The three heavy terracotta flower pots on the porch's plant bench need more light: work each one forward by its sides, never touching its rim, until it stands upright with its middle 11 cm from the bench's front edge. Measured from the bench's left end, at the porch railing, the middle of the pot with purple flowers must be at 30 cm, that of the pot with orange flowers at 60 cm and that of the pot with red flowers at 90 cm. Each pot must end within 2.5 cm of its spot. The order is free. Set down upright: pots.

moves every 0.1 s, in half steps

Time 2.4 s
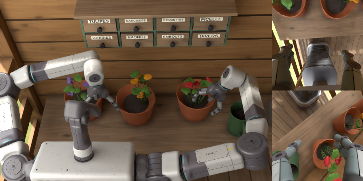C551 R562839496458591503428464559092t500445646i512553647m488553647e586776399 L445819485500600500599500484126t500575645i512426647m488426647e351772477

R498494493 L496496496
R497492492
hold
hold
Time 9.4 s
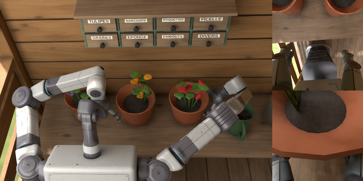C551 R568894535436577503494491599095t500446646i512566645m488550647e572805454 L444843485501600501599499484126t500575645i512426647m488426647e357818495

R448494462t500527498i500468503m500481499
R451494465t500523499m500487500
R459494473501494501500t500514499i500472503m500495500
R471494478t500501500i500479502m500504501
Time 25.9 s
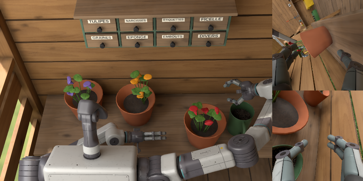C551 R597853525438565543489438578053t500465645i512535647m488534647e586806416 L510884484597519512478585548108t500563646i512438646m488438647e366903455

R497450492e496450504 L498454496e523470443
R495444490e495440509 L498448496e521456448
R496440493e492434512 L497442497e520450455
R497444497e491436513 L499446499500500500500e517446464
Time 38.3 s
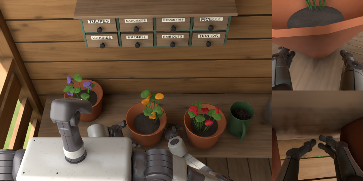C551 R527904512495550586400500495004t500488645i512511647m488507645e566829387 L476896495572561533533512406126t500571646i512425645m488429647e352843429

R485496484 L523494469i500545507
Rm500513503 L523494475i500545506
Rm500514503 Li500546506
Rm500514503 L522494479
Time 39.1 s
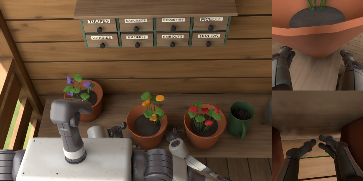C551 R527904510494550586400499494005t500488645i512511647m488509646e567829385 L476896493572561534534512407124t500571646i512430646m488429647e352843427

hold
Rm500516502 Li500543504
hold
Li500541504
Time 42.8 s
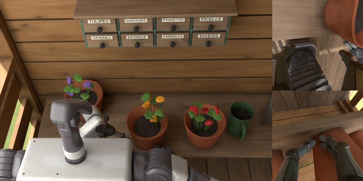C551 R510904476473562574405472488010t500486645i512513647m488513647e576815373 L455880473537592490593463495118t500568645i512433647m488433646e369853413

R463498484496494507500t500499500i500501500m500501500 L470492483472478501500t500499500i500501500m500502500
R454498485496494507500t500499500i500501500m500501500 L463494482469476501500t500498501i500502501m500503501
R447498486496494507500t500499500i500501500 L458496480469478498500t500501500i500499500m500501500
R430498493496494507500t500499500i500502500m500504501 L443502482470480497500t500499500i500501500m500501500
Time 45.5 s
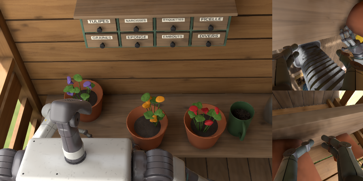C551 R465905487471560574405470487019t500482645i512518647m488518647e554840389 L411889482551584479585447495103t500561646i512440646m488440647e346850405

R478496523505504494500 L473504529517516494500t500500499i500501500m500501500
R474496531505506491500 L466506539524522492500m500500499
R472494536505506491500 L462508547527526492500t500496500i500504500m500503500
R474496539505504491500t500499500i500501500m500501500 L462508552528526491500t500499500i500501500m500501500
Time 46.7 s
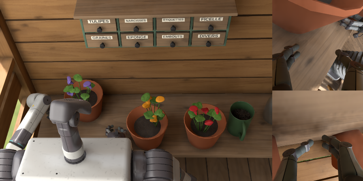C551 R451904510490554584401489496022t500480645i512519647m488519647e530850403 L391894515557582496553459426098t500558645i512443646m488443647e339841421

R483496536507506493500e462502532 L472502556530528495500
R484494537505506494500t500499500 L475502556531528493500t500499500i500501500m500501500
R486494539507506493500 L477500557530526495500
R487496537505506491500 L476502555530526495500
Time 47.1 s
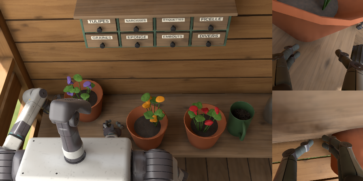C551 R448904518497550586400494500023t500480645i512519647m488519647e522850409 L385895527561579501535475410097t500558645i512443646m488444646e340837429

R489496536505504491500 L477500557530526495500
R490494537505504494500 L478500556528526496500i500501500m500501500
R493496537505506494500 L481498550524524498500
R497494544504508496500 L487498543521522498500
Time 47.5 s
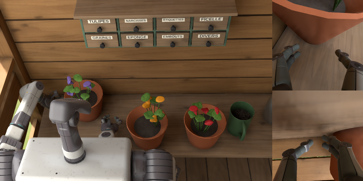C551 R446903526503547588400499503023t500479645i512519647m488519647e514850415 L381896539564577504517491402096t500558645i512444646m488444646e344832440

R506496555503508497500 L498496531513516498500
R514496565501508499500 L508496521504512501500
R515496566500508500500 L513496515501510501500
R512496566500508500500 L515496514500508500500
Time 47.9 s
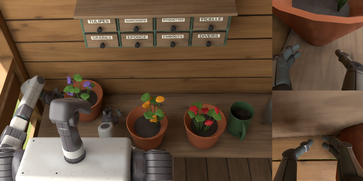C551 R448903540508546588400500509023t500479645i512519647m488519647e507847422 L382896544565576502508495400096t500557645i512444646m488444646e349826448

R511496562500508500500 L516496509500508500500
R506496555499508501500 L517494508500508500500
R498496550499508501500 L520494508501506501500
R490496543500506500500 L521494506501506501500
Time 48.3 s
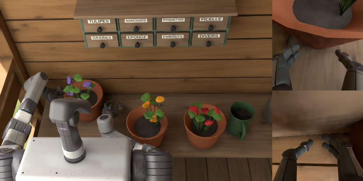C551 R449903552513547587401500515023t500479645i512519647m488519647e497842430 L386896546565576498503495400096t500557645i512444646m488444646e355821455

R487496534500504500500 L524496503
R488496522 L523494499499504501500
R490496502 L522496488
R494494483 L519494480500502500500
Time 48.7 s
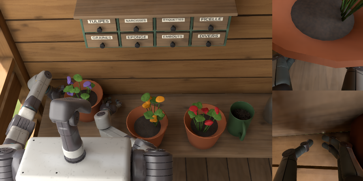C551 R446903556515547587401500517023t500479645i512519647m488519647e490838435 L390896546564577496500495400097t500558645i512442646m488444646e359819457

R497496468500498500500 L520496464500502500500
R500494456500496500500m500501500 L522494453500504500500t500499500i500504501
R504494443500494500500 L525494438501508499500i500510502
R505492436503492500500m500503500e554526466 L524494430501510499500i500519504
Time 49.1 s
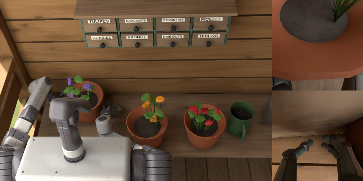C551 R447904547512548587401500514022t500479645i512519647m488517646e497843429 L392896538564577496499495400104t500557645i512426642m488444646e352829447

R506492432503492500500m500504500 L526494423500512497500i500526505
R506492435501492499500m500505500 L527494424500514497500i500529505
R503494435500490500500m500506501 L528496423501516499500i500532505e474522457
R502494436501490501500m500507501 L530496424501518499500i500533504e476518458
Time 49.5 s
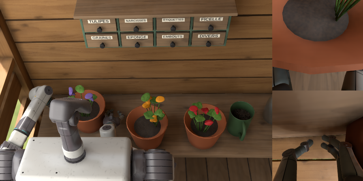C551 R450904534506547588400500507021t500479645i512519647m488516646e510848420 L394896524563577493495495400101t500557645i512432644m488444646e344836435

R502494436501490501500m500508501 L530496424500518497500i500533504
R499492436500492500500m500508501 L534496425500518497500i500534503
R498492441501492499500m500509501 L533496429500518497500i500532502
R495490446501492499500m500510501 L532498434500518497500i500530501
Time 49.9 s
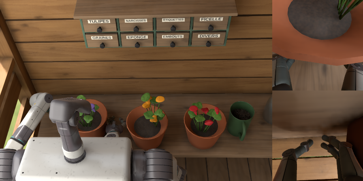C551 R452904522501547588400500501021t500479645i512519647m488516646e520850412 L397896512563577489489495401095t500556646i512443646m488444646e339839425

R491492459m500511501 L531498447500516497500i500528501
R489490473500498500500m500512501 L527496462500514497500
L525496476
R484490493m500513501 L523498481i500521501
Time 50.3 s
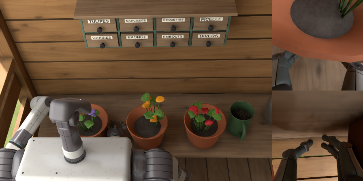C551 R453904518498547588400500498021t500479645i512519647m488516646e524850409 L398896507562577487487495401092t500556646i512449647m488444646e337840421

R484490496m500513501 Li500520501
Rm500514501 Li500517501
Rm500514501 Li500515501
Li500513501
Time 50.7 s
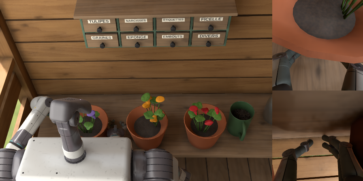C551 R453904518498547588400500498023t500479645i512519647m488520647e524850409 L398896507563577487485495401091t500557645i512452648m488444646e337841421

Li500511500
Li500509500
Li500507500
Rm500508500 Li500505500
Rm500507500 Li500503500
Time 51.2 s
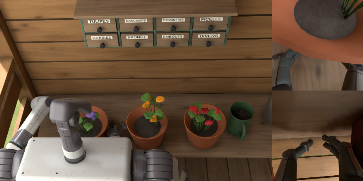C551 R453904518498547588400499498025t500479645i512519647m488523647e525850409 L399896506562577486484495401092t500558645i512453647m488444646e338841421

R489490498m500506500 L510496495i500501500
R494490500m500505500 L503496500t500497501i500499501
R499490504501500499500 L492496509i500498501
R503492506500498497500m500503500 L482496516i500496500
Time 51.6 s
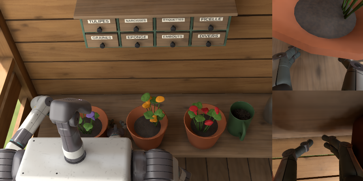C551 R453903518497547588400499497026t500479645i512519647m488525647e525850409 L398896507563576485483495402092t500558645i512452648m488444646e338840422

R510496501499496499500m500501500 L475496518t500498500i500494499
R512496492500492500500m500498500 L475498515500498500500t500500499i500494499
R512498473500482500500m500494500 L476496511i500495499
R505498453500474500500m500494500e559484487 L479496505501496501500t500501500
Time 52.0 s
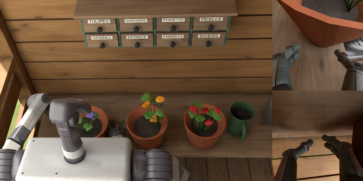C551 R454903517491547588401500489026t500479645i512519647m488525647e530849408 L393896510563576485483495402093t500556645i512446647m488444646e337839425

R500500432497474500500m500495500e562482481 L485498505499500501500t500502500i500497499m500498500
R494502418493476502500t500499500i500501500 L489502509497504503500t500501500i500499500m500499500
R490502414490476502500 L493502513497508503500t500503500i500497500m500497500
R492500421490478502500t500499500i500502500m500501500 L492504509497508503500t500501500i500499500m500499500
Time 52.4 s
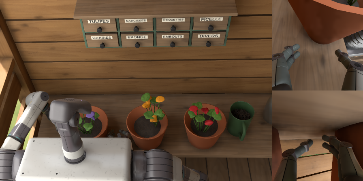C551 R453904501475551583404498472024t500479645i512520647m488520647e542845402 L390897512562577483481493402097t500558645i512443647m488443647e338837428

R494498437493482502500t500498500i500502500m500502500 L493502507496506502500t500503500i500497500m500498500
R496496455494486500500t500499500 L495500506499506501500t500501500i500499500m500499500
R497494465496490499500t500496500i500504500m500504500 L494500503499504501500t500502500i500498500m500498500
R496492469496490499500t500499500i500501500m500501500 L494498503499504501500t500501500i500499500m500499500
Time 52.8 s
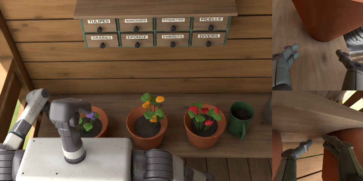C551 R452904491466554577408497462028t500477646i512522647m488522647e548842399 L389898514560577479477491403101t500560645i512442647m488442647e340836432

R496492469494490500500t500495500i500505500m500505500 L494498503499504501500t500502500i500498500m500498500
R498490473494490500500t500499500i500501500m500501500 L494498503499506501500t500501500i500499500m500499500
R498490476494490500500t500494500i500506500m500506500 L494498503497506503500t500502500i500498500m500498500
R498490479496492499500t500499500i500501500m500501500 L494498503t500501500
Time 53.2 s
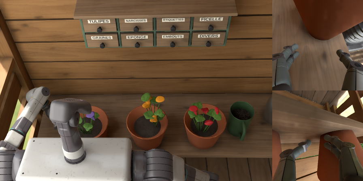C551 R451902485461557572411495455036t500473646i512526647m488526647e552840399 L387898515558577475473489404104t500561645i512440647m488440647e341834435

R496490480496492499500t500494500i500506500m500506500 L493498502497504500500t500502500i500498500m500497500
R497488483497492500500t500499500i500501500m500501500 L494496500497506500500t500501500m500499500
R498486485496492499500t500494500i500506500m500506500 L494496500499506501500t500502500i500498500m500498500
R498486485494492500500t500499500i500501500m500501500 L494496500497504503500t500501500
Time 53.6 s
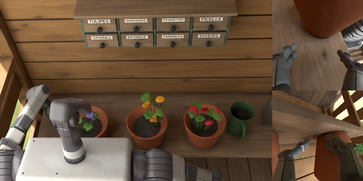C551 R450901481457560568413494450044t500469646i512530647m488530647e555837399 L386898515557577472470487405108t500563645i512438647m488438647e342833438

R497484486496494499500t500494500i500506500m500506500 L492496500497504503500t500502500i500498500m500498500
R498486487496494499500t500499500i500501500m500501500 L493496502499504501500t500501500
R495484490496494499500t500494500i500506500m500506500 L492496500499504501500t500501500i500498500m500498500
R497484492496496499500t500499500i500501500m500501500 L493494502499506501500t500501500
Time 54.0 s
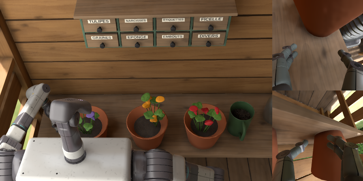C551 R450898479455562564416493447052t500465646i512533647m488534647e557835401 L384898516555577469468485406112t500565645i512436647m488436647e343831440

R497484492496496499500t500494500i500506500m500506500 L494494500499506501500t500501500i500498500m500498500
R498484493496496499500t500499500i500501500m500501500 L493496499497504500500t500501500
R497482494497496497500t500494500i500507500m500507500 L493496499497504500500t500501500m500499500
R496482493497496497500t500499500i500502500m500502500 L493494499497506503500t500501500i500499500m500499500
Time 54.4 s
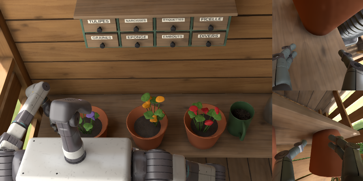C551 R449895477454565561417493445060t500461646i512537647m488538647e559833403 L383898516554577466465484408115t500567645i512434647m488434647e344830442

R496480493496496499500t500494500i500507500m500507500 L493494499t500502500i500499500m500499500
R497482494496498499500t500498500i500501500m500501500 L493496499499504501500i500499500
R497482494497498497500t500493500i500506500m500506500 L492496500499504501500i500499500m500499500
R496482493496498496500t500498500i500502500m500502500 L494494500499506501500t500501500i500499500m500499500
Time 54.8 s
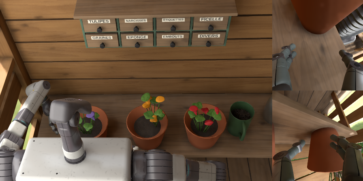C551 R448892476454567558418492443069t500456646i512542647m488542647e560831406 L381897516551577463461482410118t500569645i512433647m488433647e345828444

R494482492t500493500i500507500m500507500 L493494499499506501500i500499500m500499500
R496482493497500497500t500498500i500503500m500502500e501492517 L493494499497504500500i500499500m500499500
R494480492497500497500t500493499i500507499m500507499 L490494499496504502500t500501500i500499500m500499500
R494480492496500496500t500498499i500502499m500502499 L493494499497506503500i500499500
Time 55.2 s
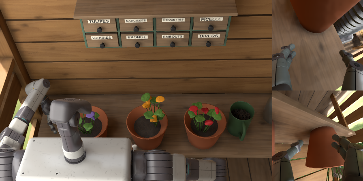C551 R447889475455569556418493443079t500451646i512548647m488547647e560830409 L379897517549577459458480411121t500570645i512431647m488431646e347826447

R494482489t500493500i500507500m500507500 L493496499t500501500i500499500m500499500
R494482489497502497500t500498500i500501500m500501500 L493494499499504501500
R494482489497504497500t500495500i500506500m500506500 L493496499499504501500t500501500i500499500m500499500
R491480486496502496500t500499500i500501500m500501500 L494494500499506501500
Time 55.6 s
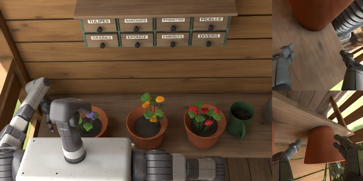C551 R446885473457572555417493444089t500446645i512552647m488552647e559830410 L378896517547577457456478413123t500571645i512430646m488430646e348825449

R492482485496502496500t500495500i500506500m500506500 L493496499499506501500t500502500i500498500m500498500
R491482483497504497500t500497501i500501500m500501500 L493494499497506500500t500501500i500499500m500499500
R489484482497504497500t500495500i500505500m500506500 L493496496496504502500t500502500i500499500m500499500
R489482479497504497500t500498500i500501500m500501500 L493494499499504501500t500501500
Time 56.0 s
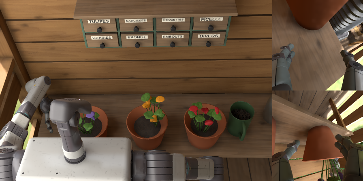C551 R444882470460574553416494446097t500442646i512556647m488556647e558831411 L376896517545576453453476415126t500573645i512428646m488429646e350823452

R489482476497504497500t500495500i500506500m500506500 L494494500499504501500i500499500m500499500
R488484475497506497500t500497500i500501500m500501500 L493494499499504501500
R486486474497506497500t500495500i500506500m500506500 L494494500499506501500t500501500i500498500m500498500
R489488473497506497500i500501500m500501500 L494496497497506503500
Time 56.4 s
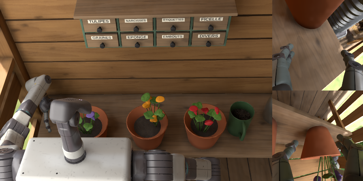C551 R441879465463576553414494449106t500437646i512560647m488560647e555834411 L374896517542576451450474417126t500574645i512427646m488427646e352820454

R491488475497504497500t500495500i500507500m500506500 L496496499
R492490482499504499500t500491500i500511500m500510500
R497494489499502499500t500491500i500511500m500511500 Lt500500501
Ri500507499m500508499
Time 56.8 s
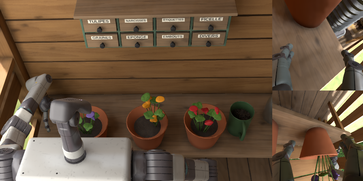C551 R440878461466578553413494452126t500427646i512572647m488571647e552836410 L374896518541576449449473418126t500575645i512426646m488426646e354819456

hold
Rt500499500m500501500
hold
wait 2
L500494494
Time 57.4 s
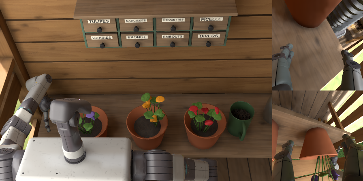C551 R440878461466578553413494452126t500425646i512574646m488574647e552836410 L374896518541576449449473418126t500575646i512426646m488426646e354819456

hold
hold
hold
hold
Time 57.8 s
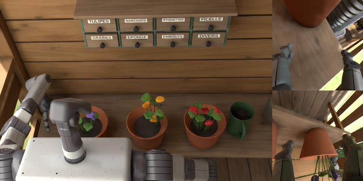C551 R440878461466578553413494452126t500425646i512574646m488574647e552836410 L373896518541576449449473418126t500575646i512426646m488426646e353819455

hold
hold
hold
hold
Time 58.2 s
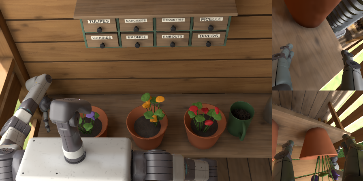C551 R440878461466578553413494452126t500425646i512574646m488574647e552836410 L374896518541576449449473418126t500575646i512426646m488426646e353819455

done
